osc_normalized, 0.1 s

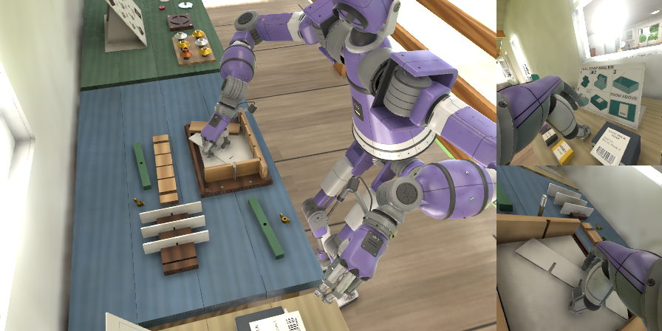R 462 -147 4, 0 0 -100, 90 43 0, 23, tips 16 20 106, 17 73 107, 6 43 71, -10 40 63. L 458 528 226, 56 0 -83, -58 -71 -39, 40, tips 15 -19 125, 23 -74 125, 6 -74 125, -10 -40 66. Base. Camera 749 875 946, -26 -68 -69, -93 37 0

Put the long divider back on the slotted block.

[0.000, 0.001, 0.010, 0.000, 0.000, 0.000, 0.84, 0.000, 0.000, 0.000, 0.000, 0.000, 0.000, 0.000, 0.000, 0.000, 0.000, 0.000, -0.009, 0.000, 0.000, 0.000, 0.000, 0.000, 0.000, 0.18, 0.000, 0.000, 0.000, 0.000, 0.000, 0.000, 0.000, 0.000, 0.000, 0.000, 0.000, 0.000, 0.000, 0.000, 0.000]
